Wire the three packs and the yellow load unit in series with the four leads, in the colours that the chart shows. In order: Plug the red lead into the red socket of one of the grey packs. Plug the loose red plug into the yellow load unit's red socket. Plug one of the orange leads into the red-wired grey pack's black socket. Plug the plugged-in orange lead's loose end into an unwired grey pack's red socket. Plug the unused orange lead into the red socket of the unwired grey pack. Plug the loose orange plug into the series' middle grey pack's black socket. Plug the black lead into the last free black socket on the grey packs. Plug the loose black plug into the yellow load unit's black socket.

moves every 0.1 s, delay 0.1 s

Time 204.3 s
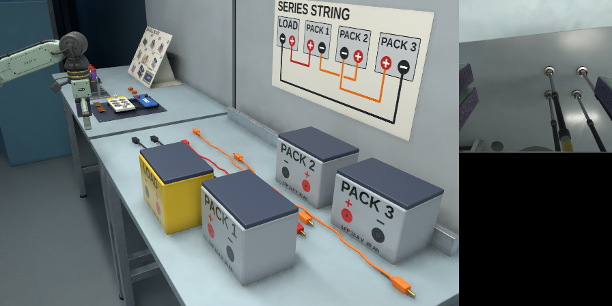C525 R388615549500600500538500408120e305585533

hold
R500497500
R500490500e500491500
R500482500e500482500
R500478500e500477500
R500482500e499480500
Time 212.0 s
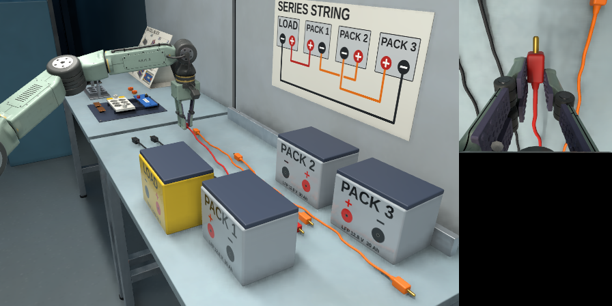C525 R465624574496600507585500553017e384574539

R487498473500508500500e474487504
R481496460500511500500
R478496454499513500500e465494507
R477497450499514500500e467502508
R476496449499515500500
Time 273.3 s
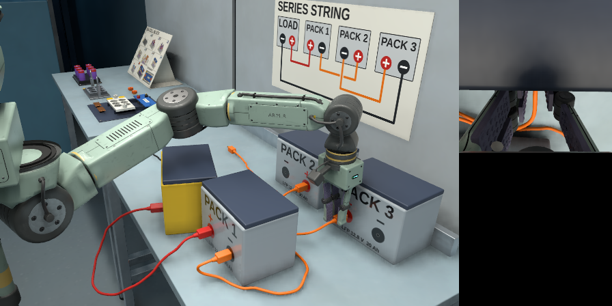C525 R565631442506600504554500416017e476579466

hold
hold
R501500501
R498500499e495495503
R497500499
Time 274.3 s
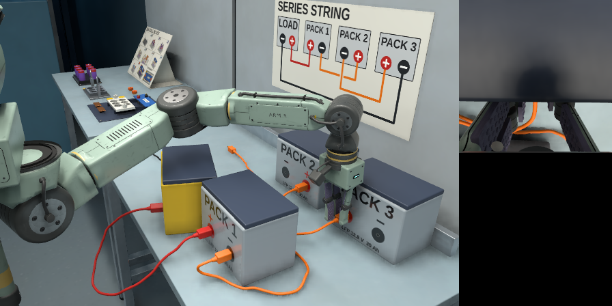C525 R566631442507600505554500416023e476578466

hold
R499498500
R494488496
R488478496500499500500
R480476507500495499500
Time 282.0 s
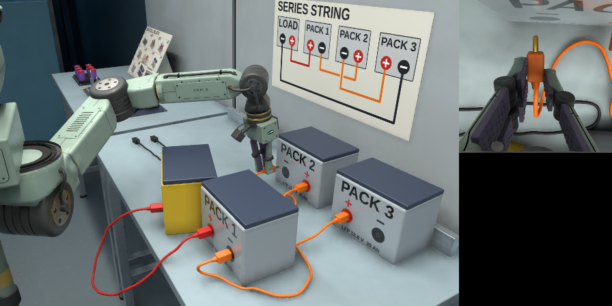C525 R529628493515598509551500414017e430580493

R500506499
hold
hold
R506500504
R512500507
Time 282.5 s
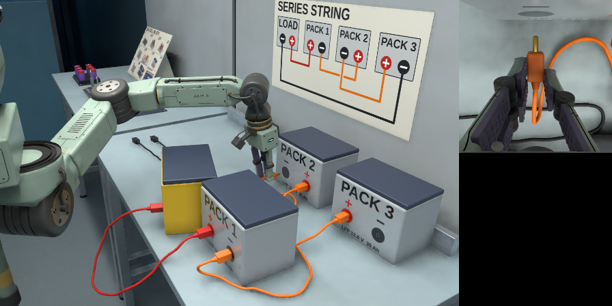C525 R529631493516598509550500413017e430580493

R513500507
R509501505
R506500504
R506500504
R508500505
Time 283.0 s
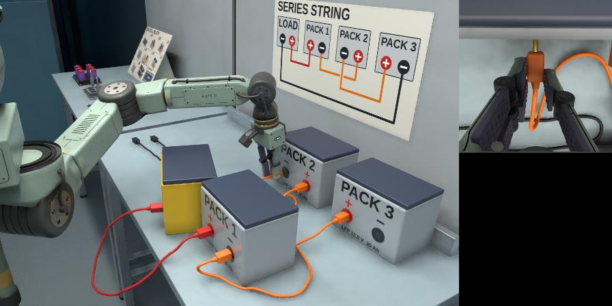C525 R534631495515598509550500413017e435581492

R509500505500500500500
R509500505
R509501505
R508501505
hold
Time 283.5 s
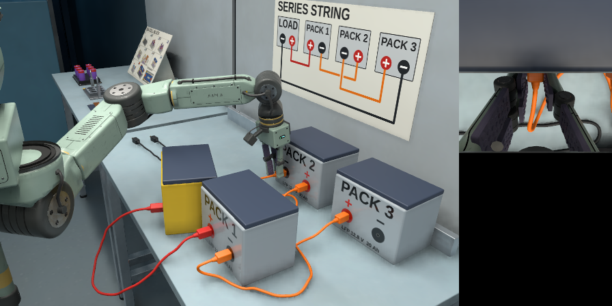C525 R537631497514599508550500413017e439582491

R502501501
R499501499
R498501499
hold
hold
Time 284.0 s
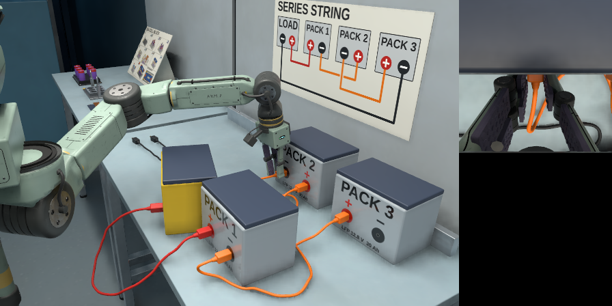C525 R537631497516598509550500413017e437582492

R499500499500500500515
R499500499500500500513
Re499495499
hold
R499498500
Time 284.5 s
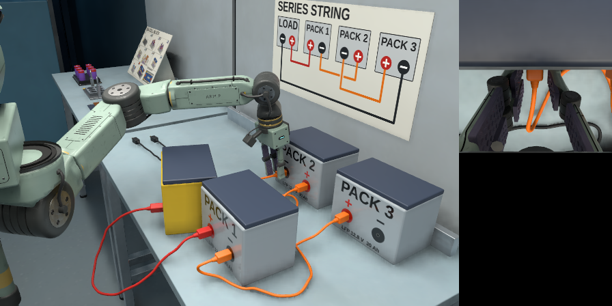C525 R536631497516598509550500413030e437581491

R494489497
R487479496500499500500
R476476502500495500500
R466480513499489501500
R458489526499483501500e465491504
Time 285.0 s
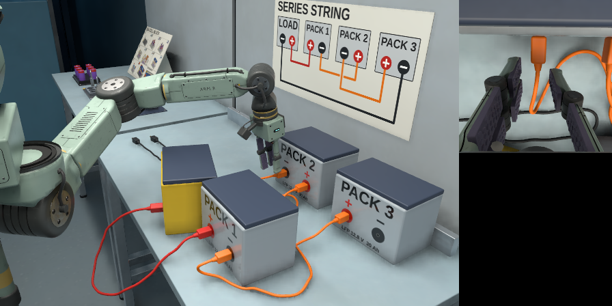C525 R529623497515598510554500416030e429577492

R454497534499480501500e462493503
R451501538499479501500e460495502
R449501539498478502500e462498501
R451500538498478502500e465498499
R450500539499477501500e466498498
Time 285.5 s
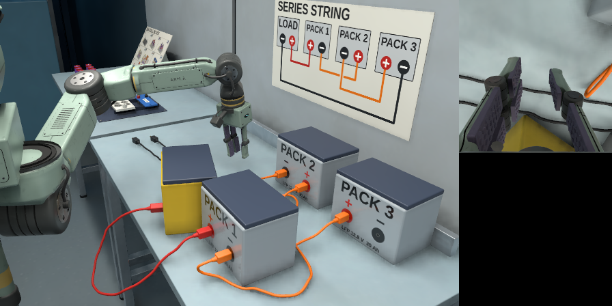C525 R505622515510599512580500440030e409574493

R450501538499478501500e468499497
R450501539499478501500e470499496
R450501538499478501500e474501496
R452500537499478501500e477500495
R451500538499478501500e480499495
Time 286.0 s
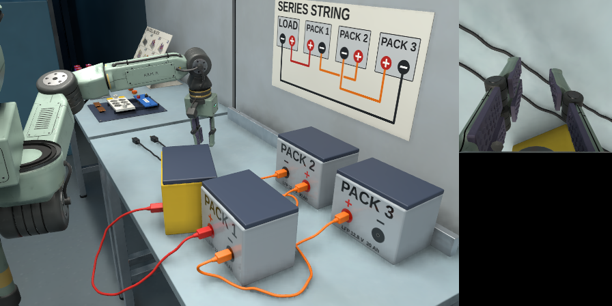C525 R479622534504599513597500476030e394574491

R450500539499478501500e482499495
R450500538499478500500e485501497
R450501538499477500500e487502497
R451501538499478500500e492501498
R452501538499478500500
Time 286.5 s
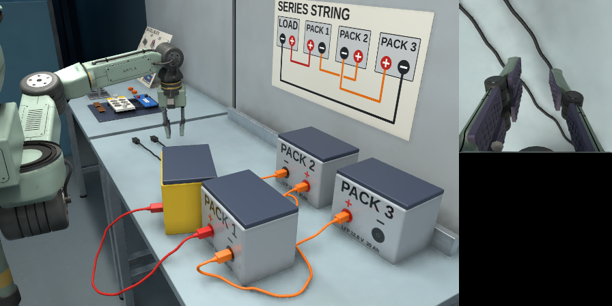C525 R454622554499599510599499516030e387575489

R452500538499478500500
R452500537500478500500
R451501537500478501500
R454501535500480501500e515504506
R464501528500484500500e517502506
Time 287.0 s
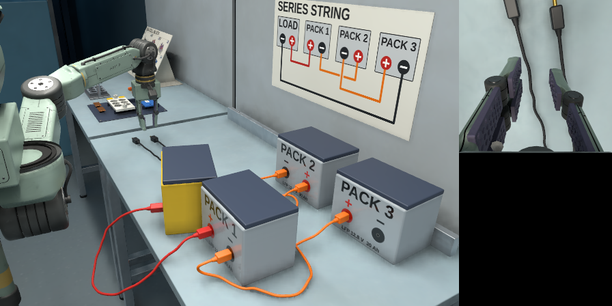C525 R429622573496600507585500552030e390578491

R476500520500489500500
R489500511501494500500
R497500504501498501500
hold
hold
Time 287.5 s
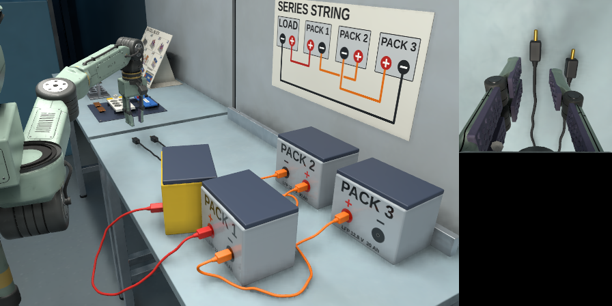C525 R420623580495600506577500564030e394579493

R501510500500501500500
R500520500
R500528500500502500500
R500528500
R500525500
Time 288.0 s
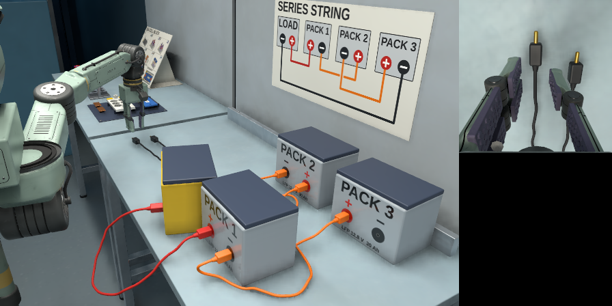C525 R420631580495600506578500562030e391584493

R500520501
R500517501
R499514500
R499509500
R499505500500500500479
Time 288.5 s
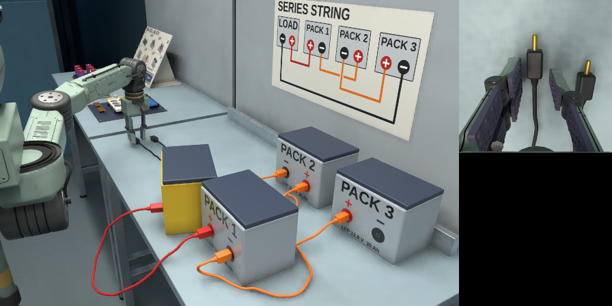C525 R419640580495600506578500562030e389588493

hold
R500501500
hold
hold
hold
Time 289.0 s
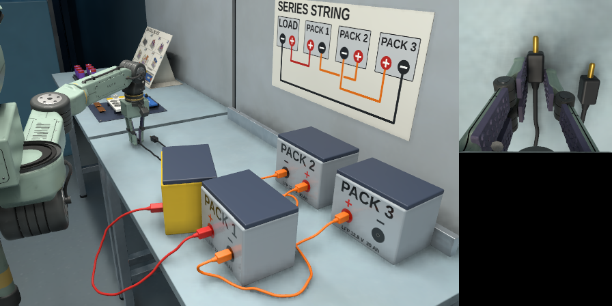C525 R419641580495600506578500562017e389588493

R500499500
R501490500e503491499
R501479500
R501468499
R500465499
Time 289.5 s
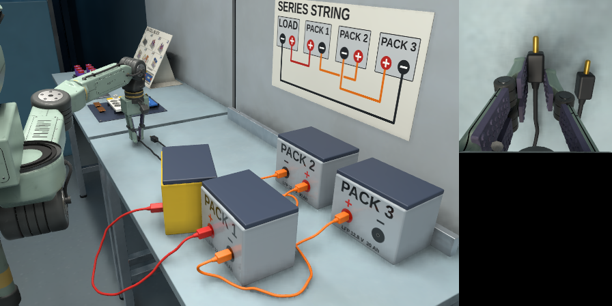C525 R420636580495600506578500562017e390584493

R500470500
R501477500
R500488500
R500495500
hold
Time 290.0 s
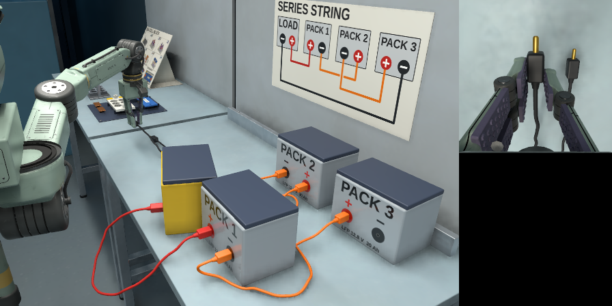C525 R420624580495600506578500562017e394580493

hold
R511500491500503500500
R523499481500506500500e485493494
R535498472500509500500e484491493
R541498468499511499500e488492493
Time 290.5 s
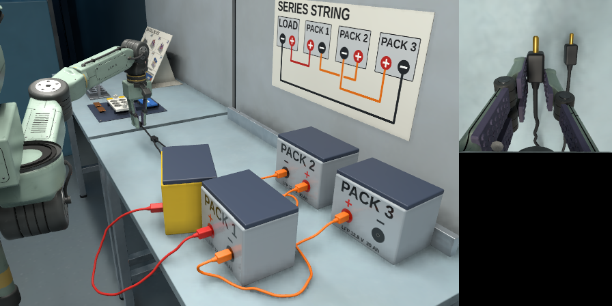C525 R428623574495600507583500556017e389578491

R544499465499512499500
R544499465499511500500
R544499465499511500500
R544498465499511499500e505495500
R544498465499511499500e507494500
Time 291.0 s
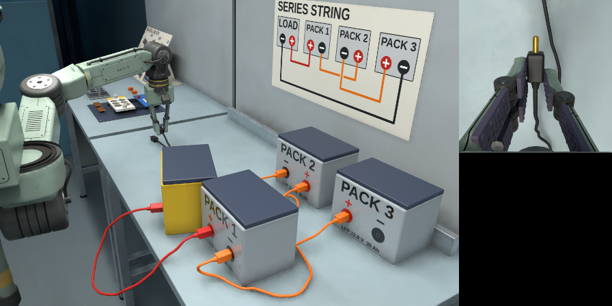C525 R450623556496600508592500539017e388575490

R545498465499512500500e512494501
R545499465500512500500e514496502
R544499465500512500500e516497503
R543498465499511499500e517498503
R544498465499511499500e521498504
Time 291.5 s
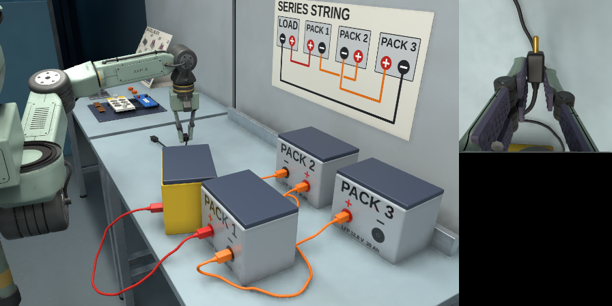C525 R473622538498600508598500519017e395573491

R544499465500511500500e524498503
R544499465500511500500e526498503
R544499464499511500500e528498502
R543498465499511499500e529498502
R541499464500512499500e529499501
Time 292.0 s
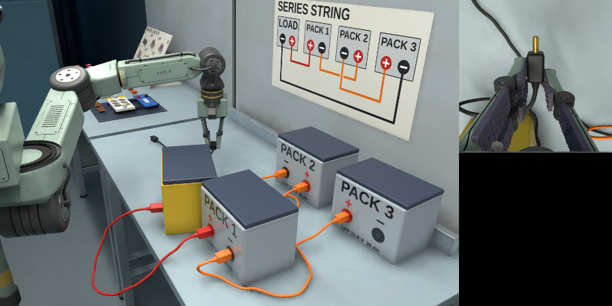C525 R495621520500600508600500499017e409572492

R539499461500513499500e529499500
R536499457500513500500e527498498
R533499456500513500500e525497497
R532499453500514500500
R530500454500515500500
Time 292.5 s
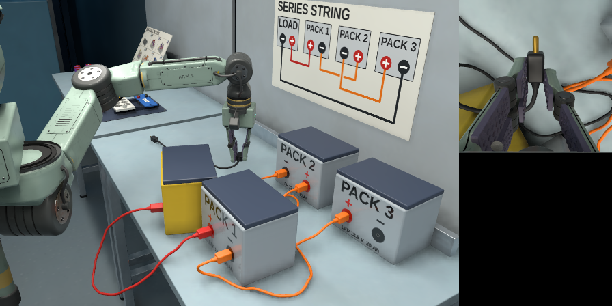C525 R514621498502600508597500476017e423571491

R529501453499515499500e527501496
R529500454499514499500e528497493
R530499452500514500500
R530500452500515500500
R529500454500514500500
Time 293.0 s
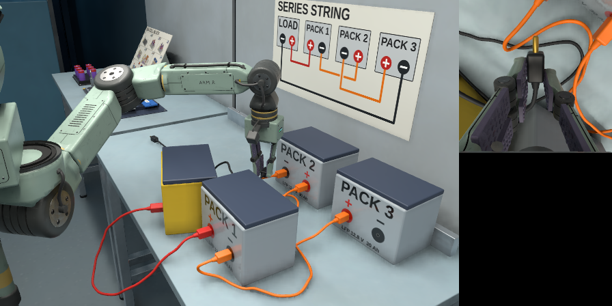C525 R529621474503600508587501452017e439571487

R530500453499514499500e535501487
R530500452500514499500e535499484
R529500453500515499500e535500482
R530500453500515500500e536502480
R530500454500514500500e537504478
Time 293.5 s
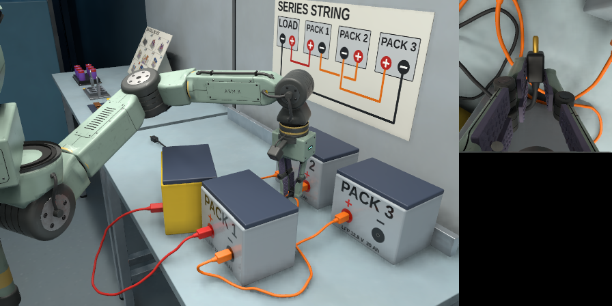C525 R544621450505600506572500431017e457571479

R532501454500513500500e538503474
R533502456500512499500e538504471
R536503458499510499500e537505468
R537506459499508499500e538508465
R535510465500505499500e533508466
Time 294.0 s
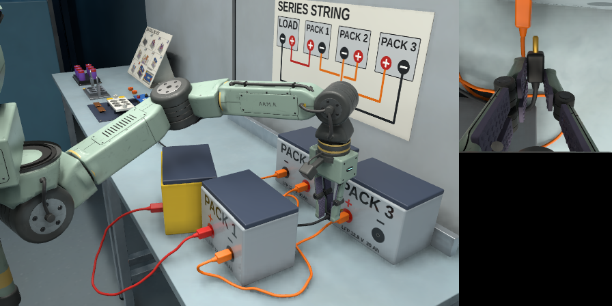C525 R562622427506600504557500418017e477574463

R530515471500504499500
R521520482500503499500
R510522492
R503515499
R500505500
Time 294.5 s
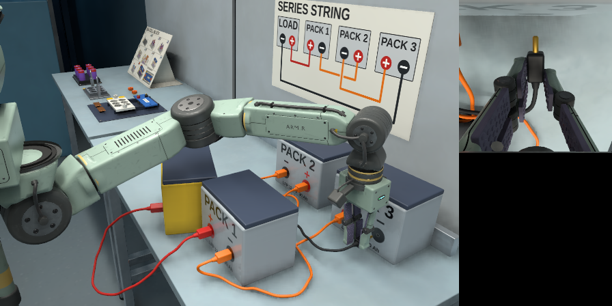C525 R571631418507600504553500415017e486580454

hold
hold
R506500504
R512500508
R511500507
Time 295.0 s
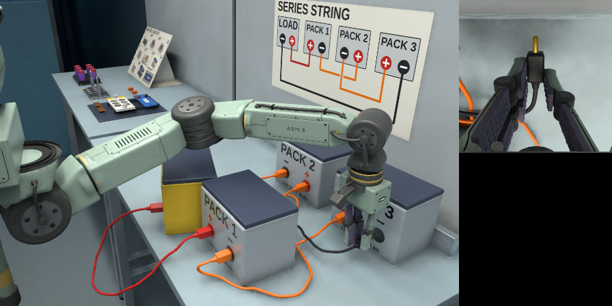C525 R573631420507600504553500415017e487580453

R507500504
R506499504
R507500505
R508500505
R508500505
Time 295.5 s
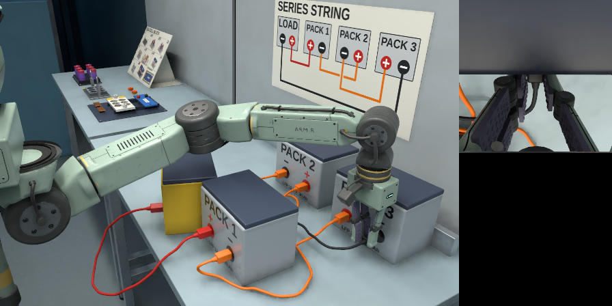C525 R577631422506600504553500415017e488581450

R509501506501500499500
R509501506
R508501505
hold
R502501501
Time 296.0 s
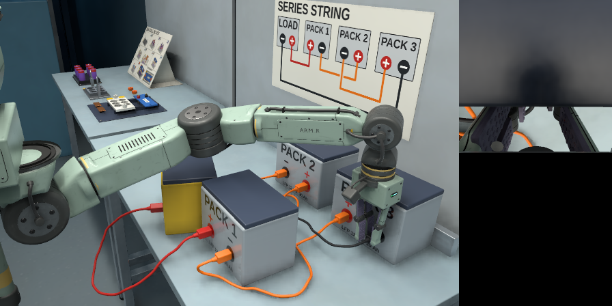C525 R578631423506600504553500415017e490582448

R499501500e496495505
R498500499
hold
hold
R499500500500500501514
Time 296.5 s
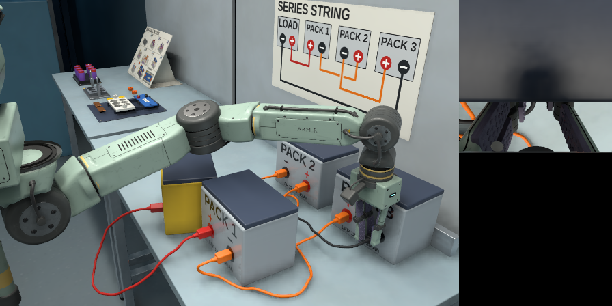C525 R578631423508600505553500415017e489581450

R499500500500500501513
hold
hold
R499498499
R494488496
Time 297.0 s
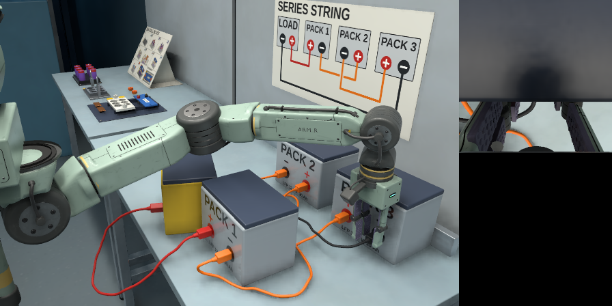C525 R578631423507600505553500415030e489581449

R490476493
R489464493
R491456494e495478494
R494449497e497475488
R498447498e499476481
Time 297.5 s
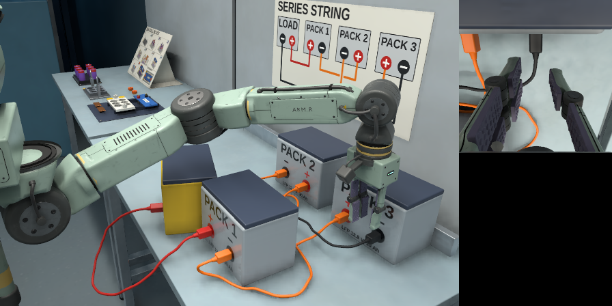C525 R573612420507600505553500415030e486572448

R500457499
R500469499
R500485501500500500500
hold
hold
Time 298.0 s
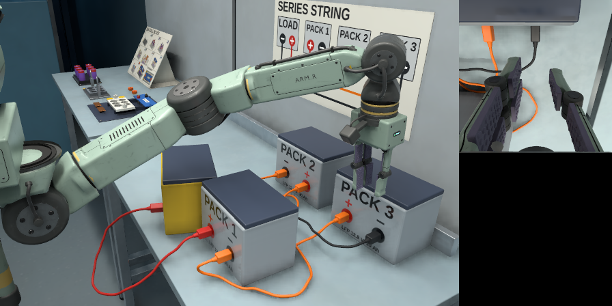C525 R573598420507600504553500415030e487566442

hold
B499501500
B495505500
B488513500
B479521500
B471530500
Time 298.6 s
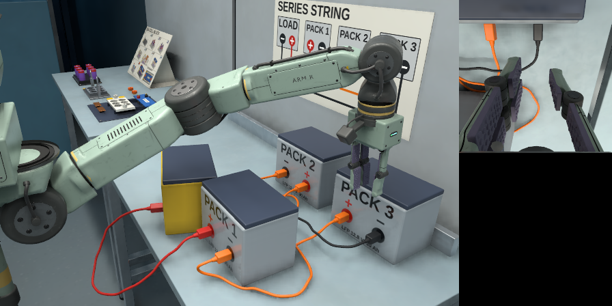C525 R570599422507600504553500415030e481566444

B466535500
B463539500
B463538501
B465536501
B470531500
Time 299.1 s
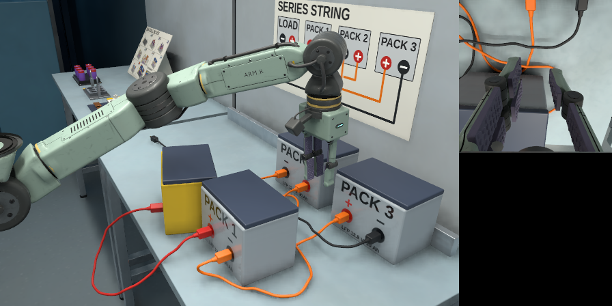C525 R546598432507600504553500415030e457566455

B477524500
R501501499 B485515500
B494506500
hold
hold
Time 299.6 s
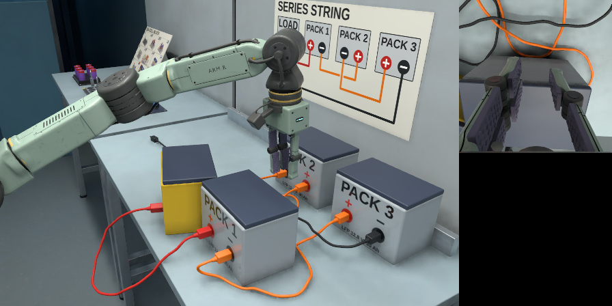C525 R534598437507600504553500415030e448566459

hold
hold
hold
hold
R492500512500496500500
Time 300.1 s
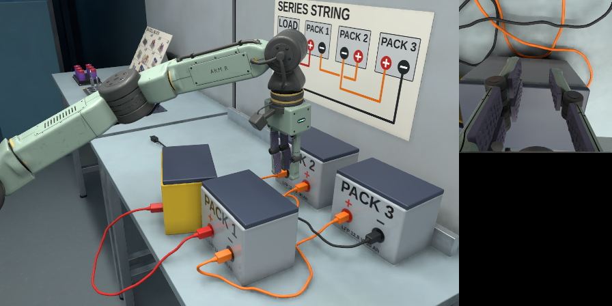C525 R535598437507600504553500415030e448566459

R483500525500492500500
R474499540500488500500
R469500547500485500500e468494542
R465500553500483500500e463492542
R463500554499482501500e461494539
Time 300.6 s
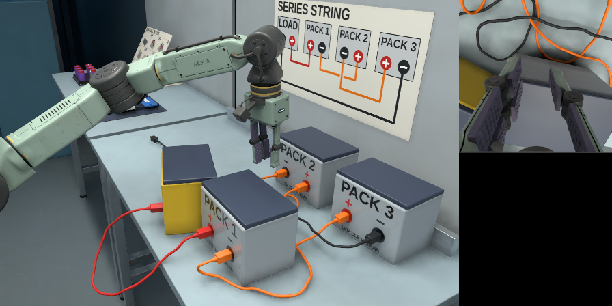C525 R522599456507600506570500429030e435564477

R463499554499482501500e462496535
R465500553500483501500e463497530
R464500555500482501500e462497527
R465500553499483501500e463498523
R464500554500483501500e463499521
